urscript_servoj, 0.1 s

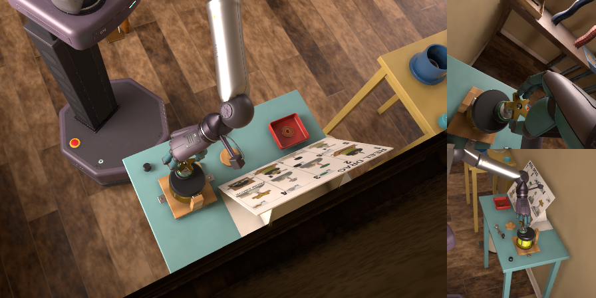R joints -29 74 -65 82 30 68 96, 529 -171 997, 0 0 -100, -61 -79 -1, 46, tips 14 15 124, 23 75 125, 7 76 125, -10 43 56, -22 42 51. Torso joints 819. Base. Camera 686 -430 1891, -10 36 -93, 83 55 12
servoj([-0.5003, 1.2920, -1.1424, 1.4297, 0.5245, 1.1936, 1.6831])
rq_move(134)
set_thumb([0.014, 0.015, 0.124])
set_index([0.023, 0.075, 0.125])
set_middle([0.007, 0.076, 0.125])
set_ring([-0.010, 0.043, 0.056])
set_little([-0.022, 0.042, 0.051])
set_torso([0.819])
set_base([0.000, 0.000, 0.0000])

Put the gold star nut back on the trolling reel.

servoj([-0.4955, 1.3090, -1.1285, 1.4301, 0.5342, 1.1753, 1.6905])
rq_move(174)
set_thumb([0.017, 0.038, 0.120])
set_index([0.024, 0.065, 0.123])
set_middle([0.006, 0.065, 0.122])
set_base([0.000, 0.000, 0.0001])
